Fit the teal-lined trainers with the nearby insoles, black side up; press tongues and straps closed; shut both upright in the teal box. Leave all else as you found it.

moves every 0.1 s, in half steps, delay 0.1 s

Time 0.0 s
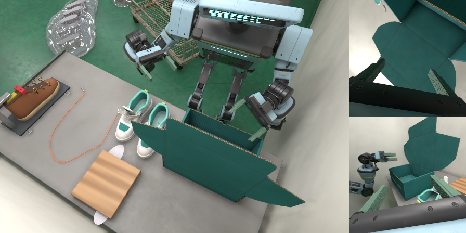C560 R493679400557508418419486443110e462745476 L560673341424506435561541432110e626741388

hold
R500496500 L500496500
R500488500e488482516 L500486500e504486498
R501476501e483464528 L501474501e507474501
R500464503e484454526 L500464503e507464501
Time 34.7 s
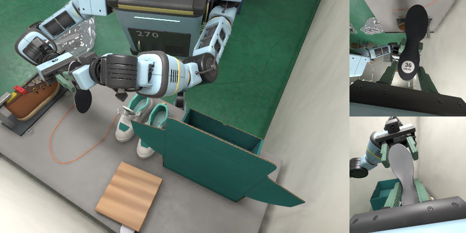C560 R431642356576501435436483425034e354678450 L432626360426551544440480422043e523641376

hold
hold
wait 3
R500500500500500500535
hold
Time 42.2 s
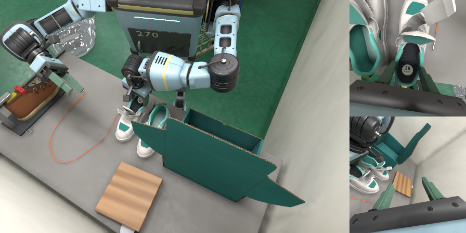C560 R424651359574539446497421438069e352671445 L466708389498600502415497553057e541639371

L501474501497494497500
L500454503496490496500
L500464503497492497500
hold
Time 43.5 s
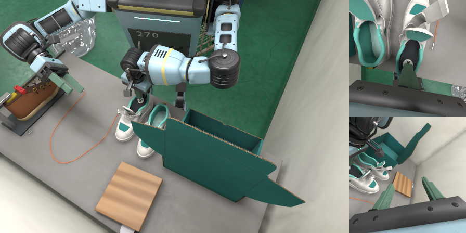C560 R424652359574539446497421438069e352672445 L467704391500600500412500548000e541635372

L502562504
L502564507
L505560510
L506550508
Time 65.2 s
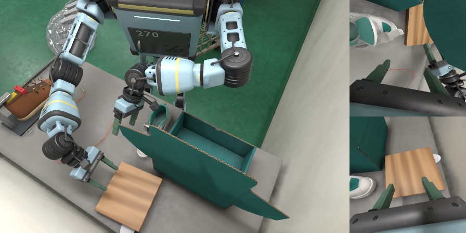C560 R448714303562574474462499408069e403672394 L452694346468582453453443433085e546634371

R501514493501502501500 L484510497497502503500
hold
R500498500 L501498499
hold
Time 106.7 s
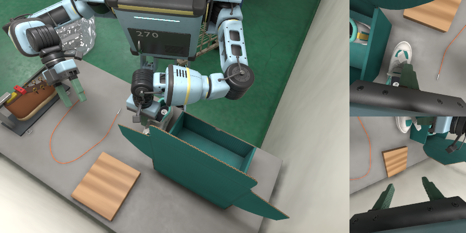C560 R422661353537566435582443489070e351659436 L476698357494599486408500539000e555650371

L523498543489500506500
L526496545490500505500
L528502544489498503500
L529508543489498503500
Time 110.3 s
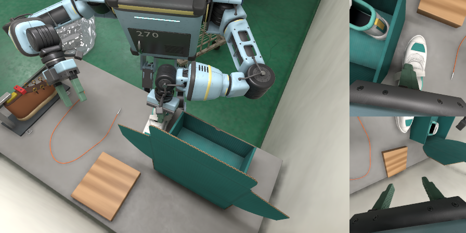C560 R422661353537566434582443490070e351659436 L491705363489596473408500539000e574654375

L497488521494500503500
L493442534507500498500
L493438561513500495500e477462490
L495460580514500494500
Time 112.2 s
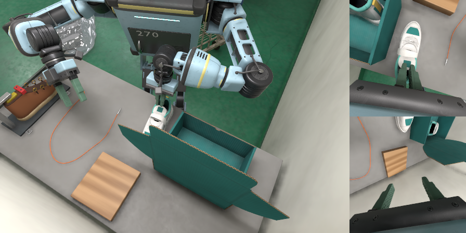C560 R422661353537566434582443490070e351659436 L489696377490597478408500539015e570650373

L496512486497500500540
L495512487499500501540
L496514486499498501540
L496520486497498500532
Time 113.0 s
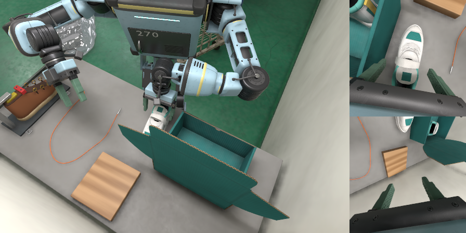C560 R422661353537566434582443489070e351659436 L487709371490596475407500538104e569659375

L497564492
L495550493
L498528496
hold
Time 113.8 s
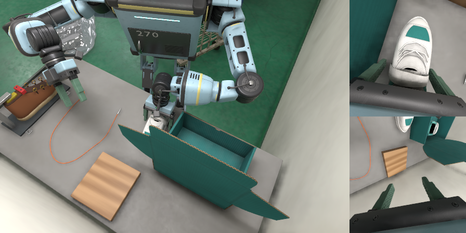C560 R422661353537566434582443490070e351659436 L487722369489596475407500538104e569664376

hold
L500500500500500500464
hold
hold
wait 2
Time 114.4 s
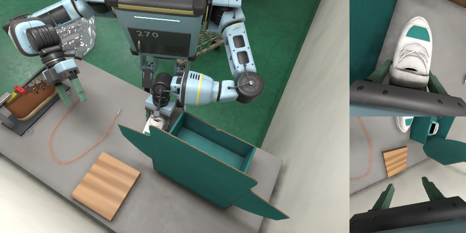C560 R422661353537566434582443489070e351659436 L487722369489596475407500538076e569664376

hold
L500480500
L500442500500500500490
L499412499500498500500e498450487
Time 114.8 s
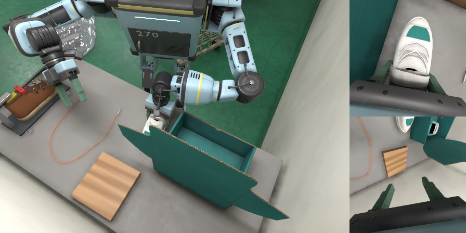C560 R422661353537566434582443489070e351659436 L487717369489596475407500538075e569662375

L500400500500492500500e494444486
L500396500500488500500e491444489
L500394500500486500500e488444489
L503396497500484500500e488444492
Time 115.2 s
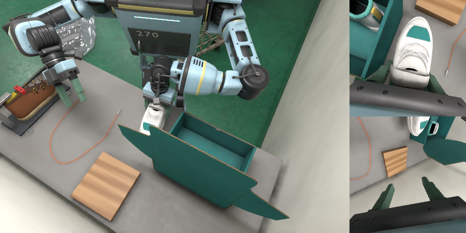C560 R422661353537566434582443490070e351659436 L487694369491596474405500530075e568649373

L507406495500482500500e491448495
L515424489500478500500
L530454482500472500500e516464503
L543478474500466500500e531462507
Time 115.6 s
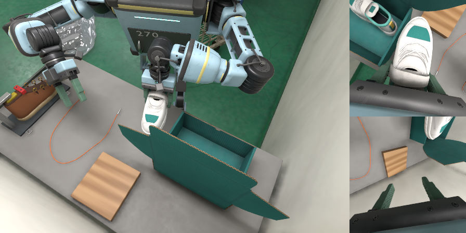C560 R422661353537566434582443490070e351659436 L490679366496596473401500514075e568639373

L550494469500464500500e537472510
L554502468500464500500
L554502468500464500500
L554504468501462499500
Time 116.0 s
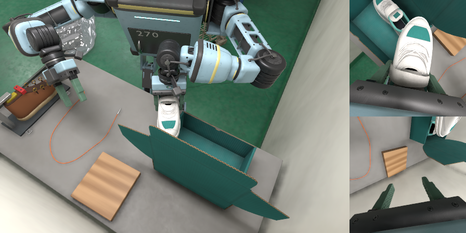C560 R422661353537566434582443490070e351659436 L502678359503596473401499486075e576636375

L554504468501462499500e533496511
L554506468500464500500e533478514
L552506469499464499500e533478514
L552506469499462499500e527494511
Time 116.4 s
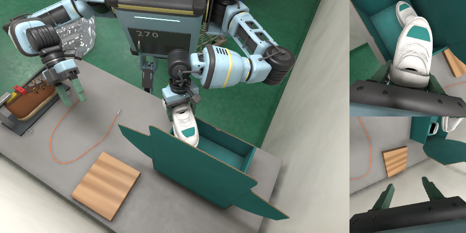C560 R422661353537566434582443490070e351659436 L514680352511596475409500459075e583634377

L552506469500462500500e527504511
L554510468500462500500e523506510
L554510468500464500500
L552512469500464500500
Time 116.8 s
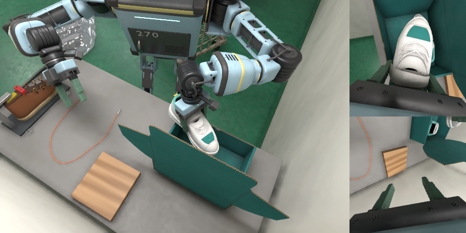C560 R422661353537566434582443489070e351659436 L525682345518596480424500435075e589635380

L551510471500462500500
L551512471499462499500
L552512469499464499500
L540508477500472500500
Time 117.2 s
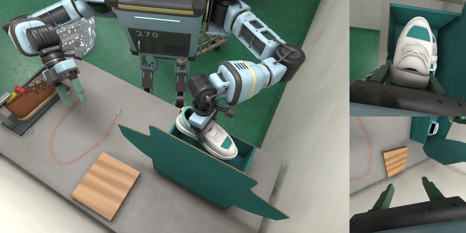C560 R422661353537566434582443490070e351659436 L535684340522596484443500418075e592637381

L519502491
L504500498
hold
hold
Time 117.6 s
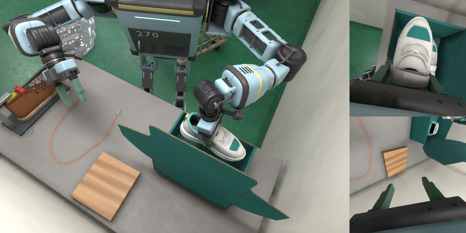C560 R422661353537566434582443490070e351659436 L539685338524596487451500413075e593638382

L497536500500500500500e499510499
L497572500e499526499
L500586500e500536500
L500580500
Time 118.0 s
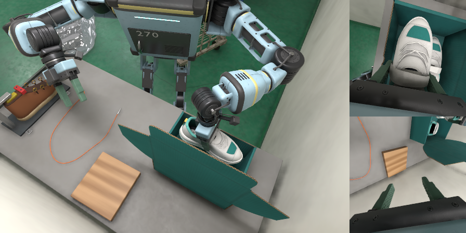C560 R422661353537566434582443489070e351659436 L539698337524596487451500413075e593643382

L500580503
L500578503
L500566500
L500554500
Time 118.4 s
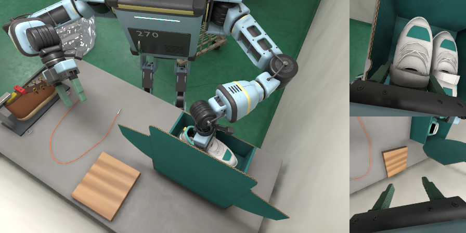C560 R422661353537566434582443489070e351659436 L539715338524596487451500413075e592651382

L500540500e494514500
L500530500e496508499
L499514499
hold
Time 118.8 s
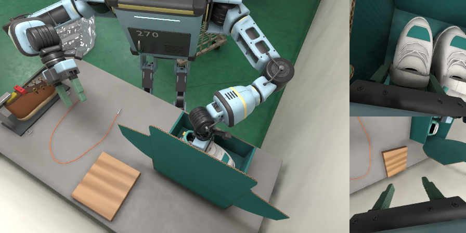C560 R422661353537566435582444489070e351659436 L539722338523596487451500413075e592654382

hold
hold
L501500501500500500510
hold
hold
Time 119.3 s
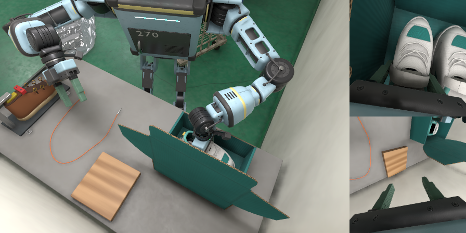C560 R422661353537566434582443490070e351659436 L539722338523596486451500413084e592653382

hold
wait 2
L499454499
L499408499
L500386500e507446498
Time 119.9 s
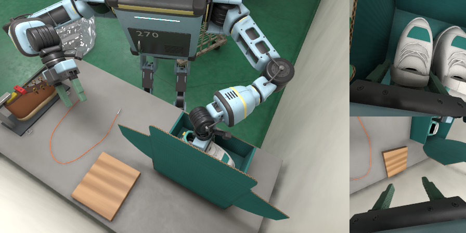C560 R422661353537566435582443489070e351659436 L539715337523596486451500413085e593650382

L501390501e506446500
L504392504e504448501
L512396508e510452507
L522396515e516448512
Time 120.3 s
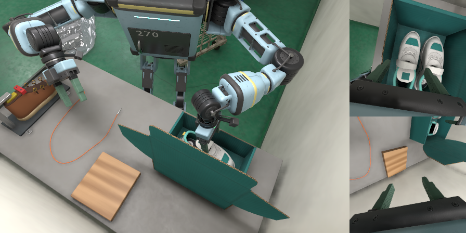C560 R422661353537566434582443490070e351659436 L540691338524596486451500413085e595638383

L526404519e519438517
L519442515e516460515
L507480504e507486507
hold
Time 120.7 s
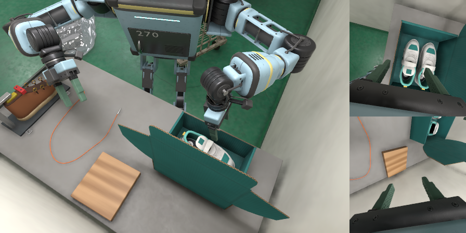C560 R422661353537566434582443490070e351659436 L544675341523596486451500413085e598630386

hold
L500500500
hold
B500502497
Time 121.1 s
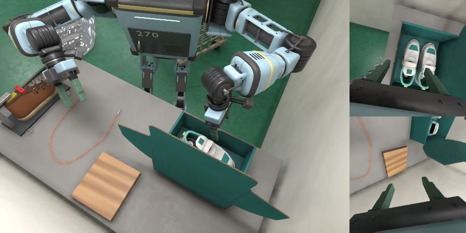C560 R422661353537566434582443490070e351659436 L544675341524596487451500413085e598630386

B502508490
B504516479
B506523470
B508528464
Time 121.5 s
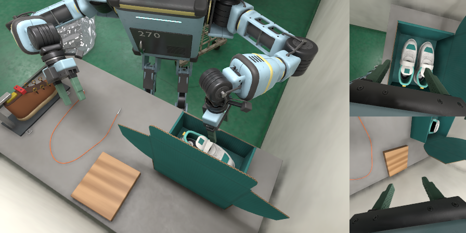C560 R421661355533566432581443485070e355659442 L542675336523596485446500416085e599630378

B508530462
B508529463
B506524468
B505517477
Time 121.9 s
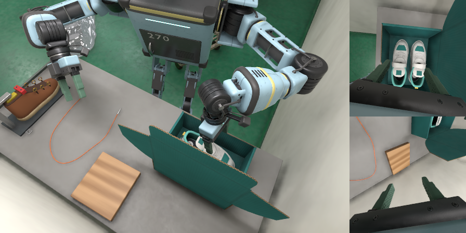C560 R421661358526566429579444476070e364659452 L539675326521596483437500422085e599630361

B502509487
hold
hold
hold
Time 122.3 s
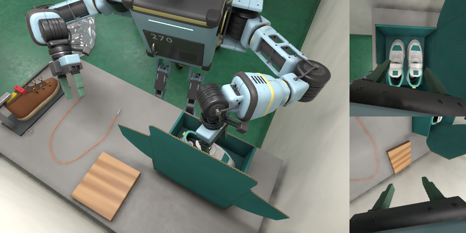C560 R420661359524566429578443474070e366659454 L538675324521596482435500424085e599630358

hold
hold
hold
hold
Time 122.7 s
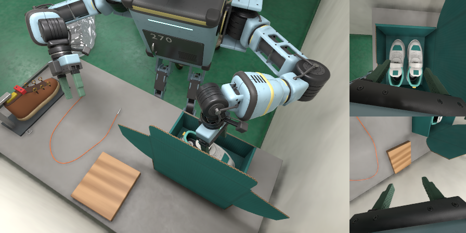C560 R420661359524566429578443474070e366659454 L538675324521596482435500424085e599630358

R529490486503494508540 L508482483497524500525
R559478470506486514500 L517466464496550502500
R575472462509484517500 L525460455496560502500
R573474464509484517500 L523462456496560502500
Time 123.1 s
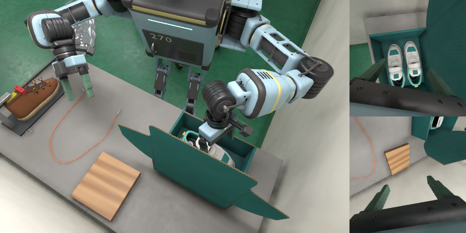C560 R430657354524571433585451479108e371659438 L541669318514596475416498446110e603629361

R572474465508484518500 L519460458493560502500
R569474466508484518500 L518458460493560502500e529490518
R570474464506484517500 L519458461496560502500e525486517
R572474465506484517500 L519460461496558502500
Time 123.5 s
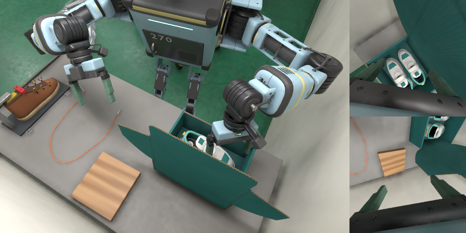C560 R446651346522577441592464487110e382651417 L545660309499595468401496489110e610627364

R571474467509486517500 L519462461494558500500
R569470466508486515500 L519458461493560502500
R569474466506484517500 L518460462493560502500
R570474464506484517500 L518460462494560500500
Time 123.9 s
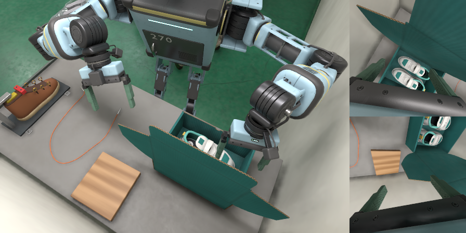C560 R459646340518583447597475494110e393644406 L549652302486594468404495527110e612627366

R570472464506484517500 L520460464494560500500
R569472466508484515500 L520462464494560500500
R569474466508484515500 L518462465493560502500e477484487
R566474466506484517500 L518460465493558502500e468478485
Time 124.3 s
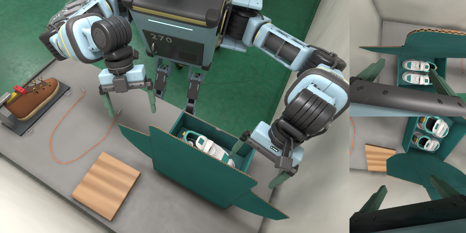C560 R476640331513589455599489507110e415630394 L553643293470592476430496571110e609625364

R555482466505486515500 L521466462494554500500e457478482
R535490467505490513500 L519476458494548500500
R500510470503494508500 L515502451496532499500
R471526476 L513524444497516500500
